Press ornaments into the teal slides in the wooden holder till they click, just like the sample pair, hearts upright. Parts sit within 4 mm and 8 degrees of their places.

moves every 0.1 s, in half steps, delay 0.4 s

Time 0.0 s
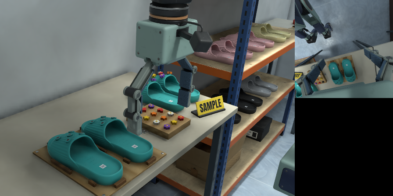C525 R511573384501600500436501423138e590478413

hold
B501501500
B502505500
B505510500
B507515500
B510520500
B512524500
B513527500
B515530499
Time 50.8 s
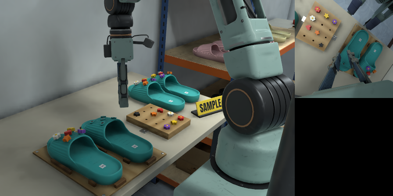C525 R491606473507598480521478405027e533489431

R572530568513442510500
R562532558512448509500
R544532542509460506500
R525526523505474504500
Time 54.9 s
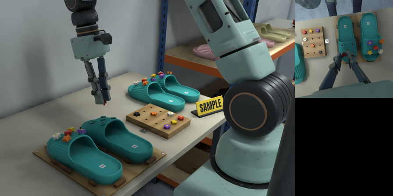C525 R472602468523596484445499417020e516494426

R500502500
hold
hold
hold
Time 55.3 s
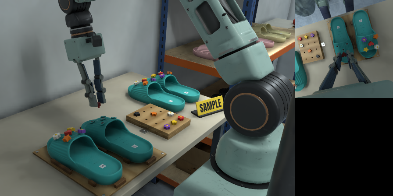C525 R470603466523596482437500422020e513496426

R508516494
R516534491500502500500
R516536491
R509528496
R505520496
R503518498
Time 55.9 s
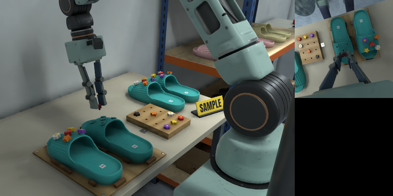C525 R471606465523596482438500422020e513496426

R504524495
R508534494
R506528495
R506528495
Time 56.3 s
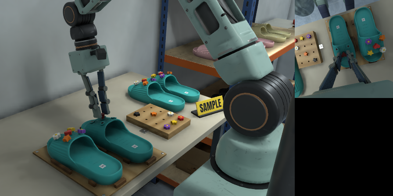C525 R473611464522596482437500422020e513496427

hold
hold
R502512499
R498498501
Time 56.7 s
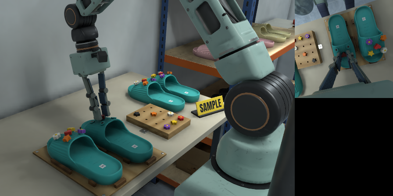C525 R473612463521596483437500422021e512496427

R498494501
hold
hold
hold
R502500499
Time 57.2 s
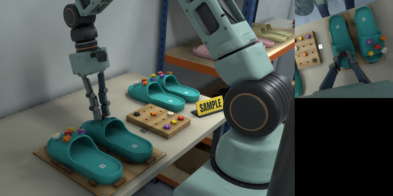C525 R473612463522596482437500422021e512497427

R500504497
hold
hold
hold
R500502500500500500510
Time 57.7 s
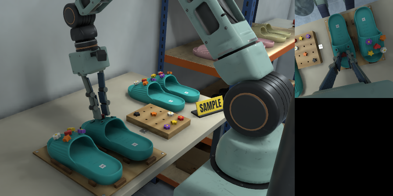C525 R473612463522596482437500422021e513496427

R500502500500500500506
hold
hold
R500498500
R497486502
